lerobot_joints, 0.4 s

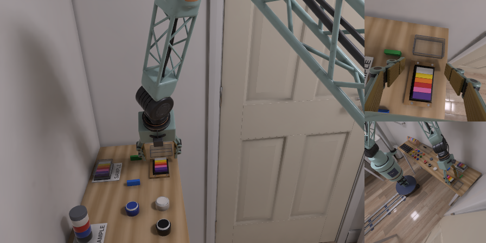R joints -33 46 109 -91 16 120, 818 403 44, 49 0 -87, -1 -100 0, 110. Torso joints 148. Camera -65 392 618, 89 -8 -44, -11 -99 -3
{"j1.pos": -33.1, "j2.pos": 46.2, "j3.pos": 108.6, "j4.pos": -90.6, "j5.pos": 15.9, "j6.pos": 120.4, "grip.pos": 62, "t1.pos": 148.3}

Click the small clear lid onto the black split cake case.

{"j1.pos": -32.1, "j2.pos": 44.9, "j3.pos": 106.4, "j4.pos": -75.6, "j5.pos": 15.4, "j6.pos": 104.3, "grip.pos": 62, "t1.pos": 148.4}
